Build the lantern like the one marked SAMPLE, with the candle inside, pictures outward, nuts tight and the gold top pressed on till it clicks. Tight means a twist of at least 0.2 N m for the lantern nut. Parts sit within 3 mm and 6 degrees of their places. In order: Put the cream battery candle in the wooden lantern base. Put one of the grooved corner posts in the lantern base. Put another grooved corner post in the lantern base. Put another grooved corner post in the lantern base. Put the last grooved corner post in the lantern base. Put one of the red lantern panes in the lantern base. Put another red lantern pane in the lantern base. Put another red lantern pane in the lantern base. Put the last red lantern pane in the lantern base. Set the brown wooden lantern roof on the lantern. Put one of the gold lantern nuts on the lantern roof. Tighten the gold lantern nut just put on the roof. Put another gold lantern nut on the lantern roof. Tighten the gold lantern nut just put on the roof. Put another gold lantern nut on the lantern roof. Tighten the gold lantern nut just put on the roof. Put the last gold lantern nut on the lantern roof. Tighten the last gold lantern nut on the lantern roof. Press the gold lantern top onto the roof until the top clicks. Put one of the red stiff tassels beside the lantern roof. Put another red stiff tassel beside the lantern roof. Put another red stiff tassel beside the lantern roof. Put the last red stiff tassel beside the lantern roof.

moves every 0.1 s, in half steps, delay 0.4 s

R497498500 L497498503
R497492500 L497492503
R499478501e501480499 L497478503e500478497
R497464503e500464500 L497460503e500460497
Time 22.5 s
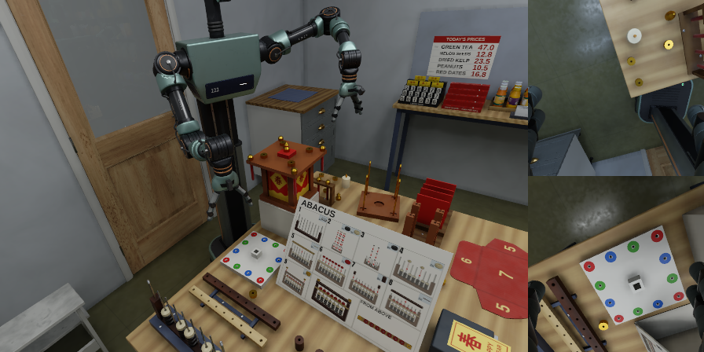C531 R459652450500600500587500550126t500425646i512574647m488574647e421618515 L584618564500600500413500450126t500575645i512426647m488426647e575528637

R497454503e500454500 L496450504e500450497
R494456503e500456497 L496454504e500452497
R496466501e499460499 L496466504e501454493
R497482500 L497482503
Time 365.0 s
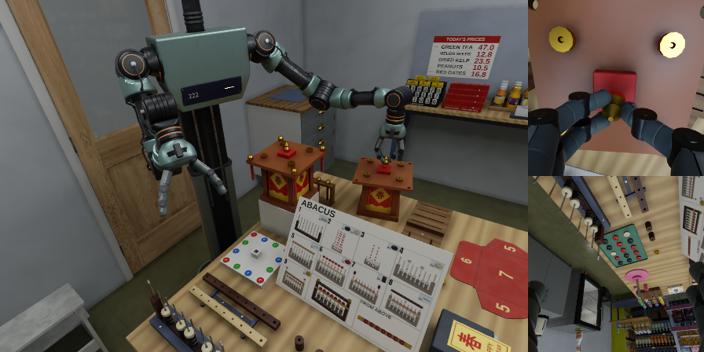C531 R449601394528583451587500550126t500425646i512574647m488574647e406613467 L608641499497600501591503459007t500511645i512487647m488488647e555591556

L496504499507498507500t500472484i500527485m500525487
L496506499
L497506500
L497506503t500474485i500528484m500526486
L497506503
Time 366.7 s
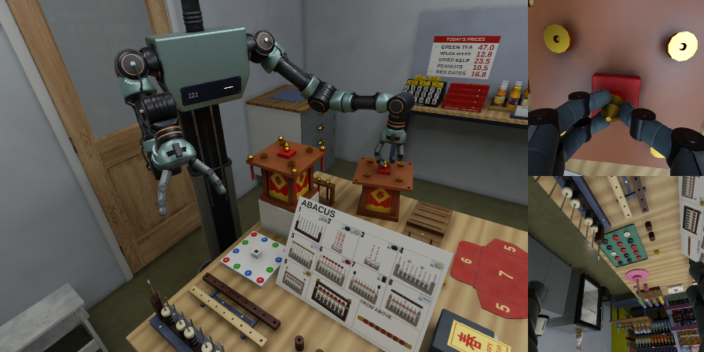C531 R449601394528582451587500550126t500425646i512574647m488574647e406613468 L608645499493600504591508460005t500509644i512487647m488488647e554592550

L497522500
hold
L496520501
L496512501
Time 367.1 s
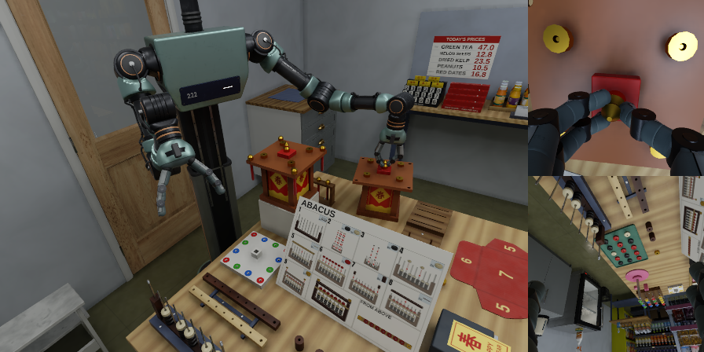C531 R448601394528582451587500550126t500425646i512574647m488574647e406613467 L608645499493600504591508460005t500510645i512487647m488488647e554592550

L496504501
L496498501
L496494501
L496492501
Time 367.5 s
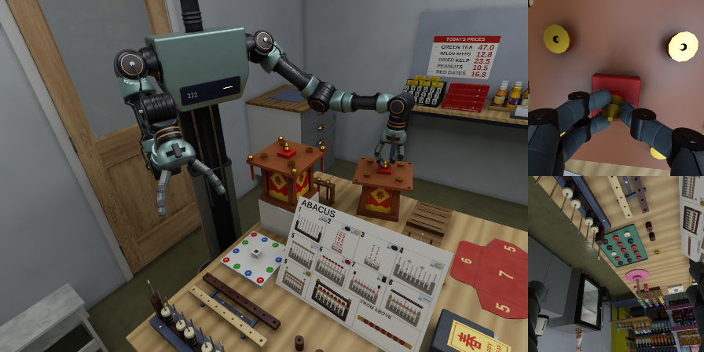C531 R449601394528582451587500550126t500425646i512574647m488574647e406613467 L608645499493600505591508460005t500510644i512487647m488488647e554592549

hold
hold
L496494501t500485492i500513494m500513494
L496496501t500499500i500501500m500500501
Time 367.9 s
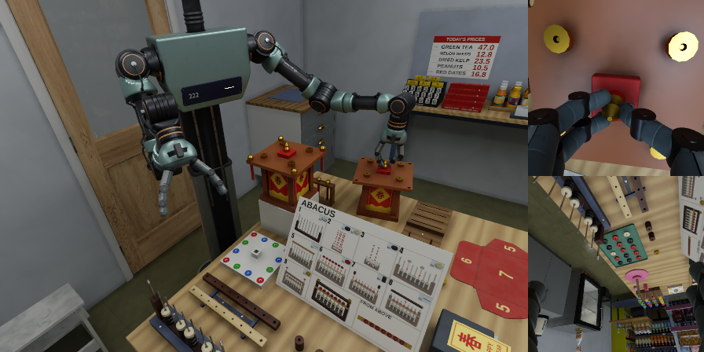C531 R450601394528583451587500550126t500425646i512574647m488574647e406613467 L608645499492600505591509460005t500510644i512487647m488488647e554592550

Lt500501500i500498500m500498500
Lt500502500i500497500m500497500
Lt500503499i500496499m500496499
Lt500506500i500494500m500493500
Lt500507500i500496500m500495500
Lm500497500
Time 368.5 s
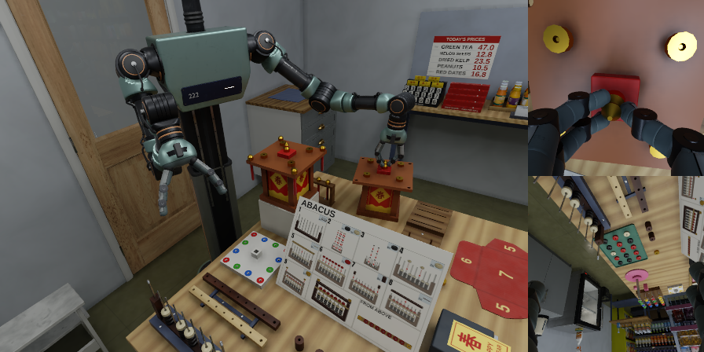C531 R449601394528582451587500550126t500425646i512574647m488574647e406613467 L608645499493600504591508460008t500512645i512486647m488487648e554592551

L497488500
L497470500
L490458501500502500500t500503501i500497500m500497500
L479456504497504500500
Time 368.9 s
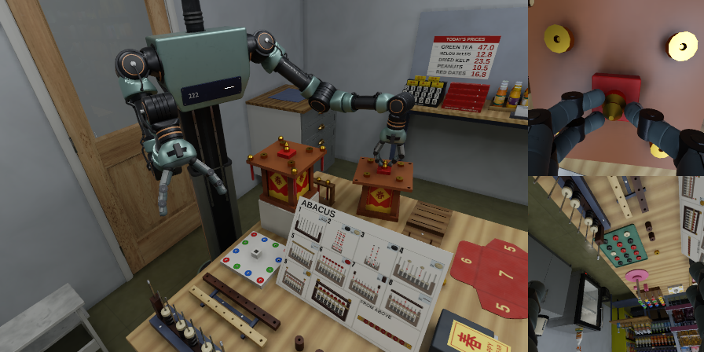C531 R449601394528583451587500550126t500425646i512574647m488574647e406613467 L608645499493600504591508460019t500518645i512481647m488481647e554592551

L460466508496506499500
L438476514496508499500t500501500
L415498520494510500500
L402524527493512499500
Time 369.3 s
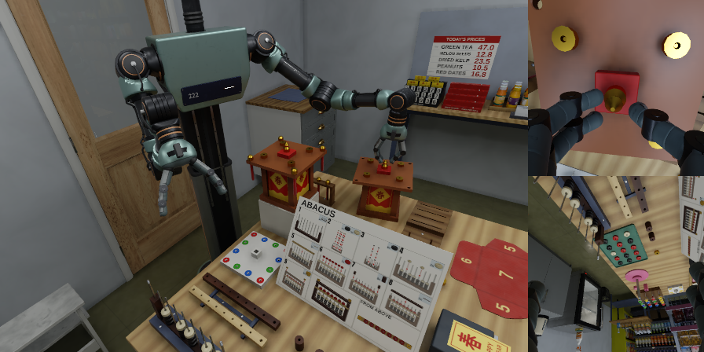C531 R449601394528583451587500550126t500425646i512574647m488574647e406613467 L608640499493600504591508460024t500521645i512480647m488480647e555591552

L395544531492514500500
L391554532493514501500
L391560532493514501500
L394564532492514503500
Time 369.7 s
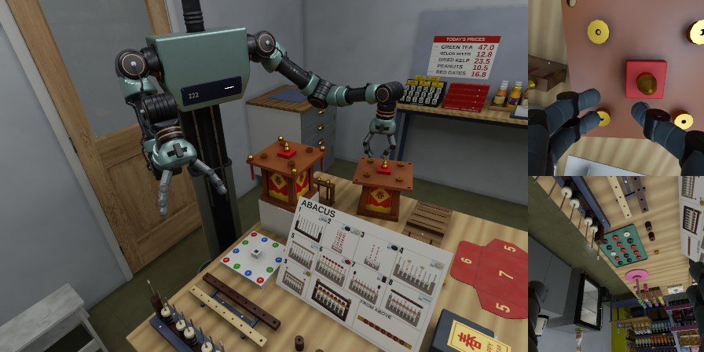C531 R449601394528583451587500550126t500425646i512574647m488574647e406613467 L596636501495600501589505454028t500523646i512478647m488478647e553592564

L405562529492512503500
L418556525493512501500
L441548520496508501500
L466538511499506501500
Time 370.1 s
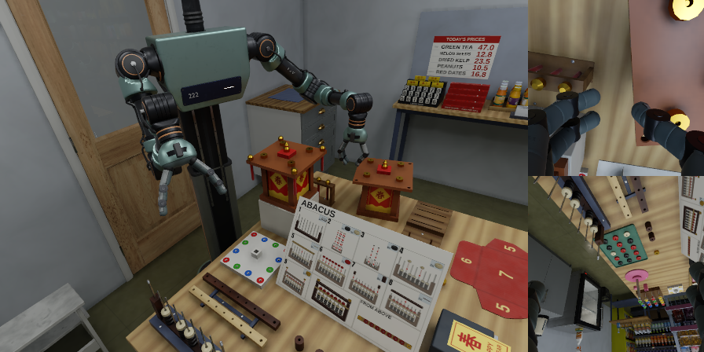C531 R449601394528583451587500550126t500425646i512574647m488574647e406613467 L574648507495600497584502445028t500523646i512478647m488478647e547593583

L484524504
hold
hold
L499498501
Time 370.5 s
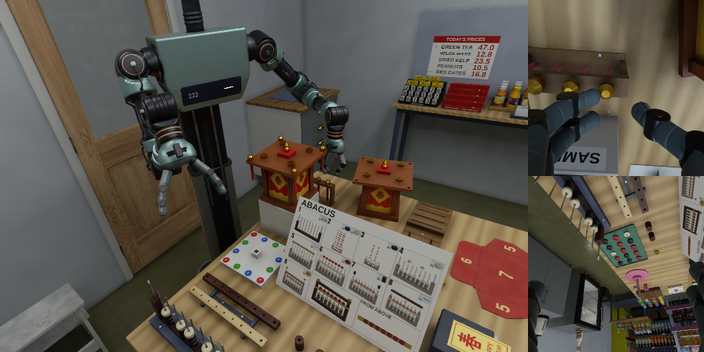C531 R449601394528583451587500550126t500425646i512574647m488574647e406613467 L557660512494600492579500439028t500523646i512478647m488478647e537596593

hold
L499506501499500499500
L499522501t500499500i500502500m500502500
L499532501t500495500i500506500m500507500
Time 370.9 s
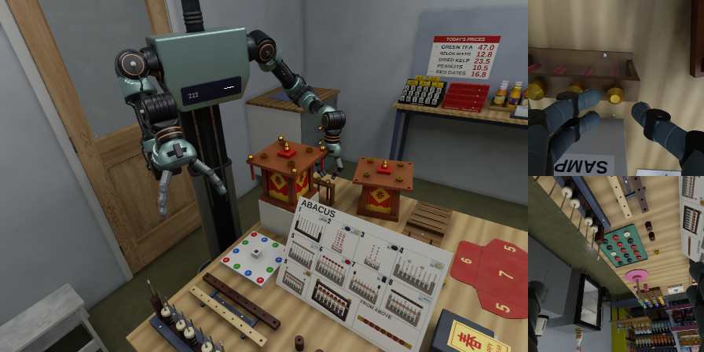C531 R449601394528583451587500550126t500425646i512574647m488574647e406613467 L556663513493599492578500438028t500523646i512478647m488478647e534598592

L497532500
L497524500t500495500i500506500m500507500
Lt500495500i500506500m500507500
Lt500495500i500506500m500507499
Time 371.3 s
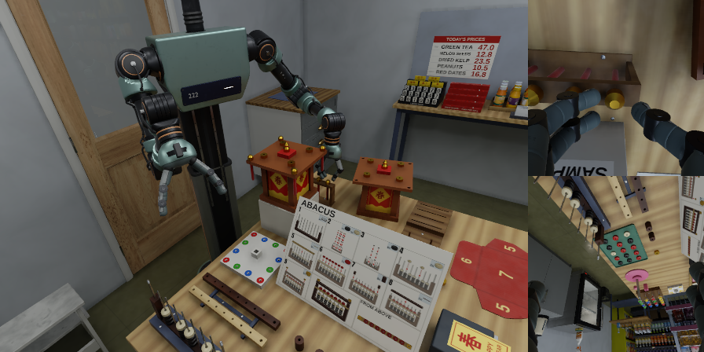C531 R449601394528583451587500550126t500425646i512574647m488574647e406613467 L556667513494599492578500438025t500521646i512480647m488480647e531600592

Lt500500499i500506500m500502499
Lt500497499i500502499m500504498
Lt500492497i500505498m500507497
Lt500486495i500507496m500510496
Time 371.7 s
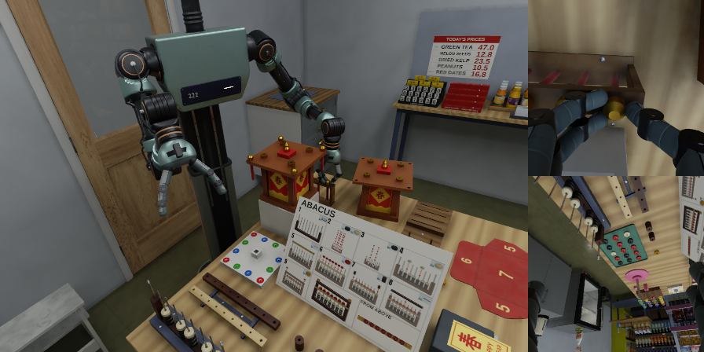C531 R449601394528582451587500550126t500425646i512574647m488574647e406613467 L555670513494599492578500438015t500517646i512485647m488486648e529602591

Lt500485494i500510496m500512496
hold
L499498501
Lm500512495
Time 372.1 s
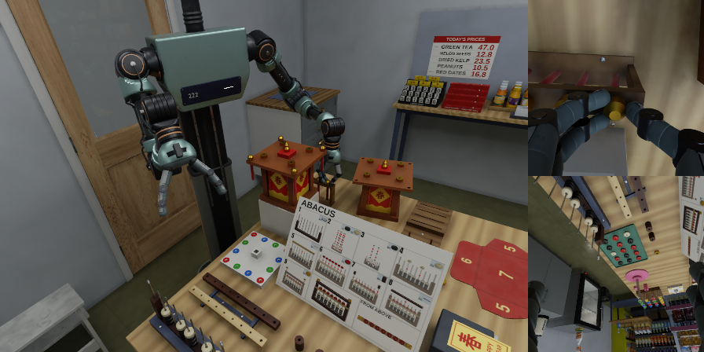C531 R449601394528583451587500550126t500425646i512574647m488574647e406613467 L556670513494600492578500438013t500516646i512487647m488487647e529602590

hold
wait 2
L500498500
hold
L499498501
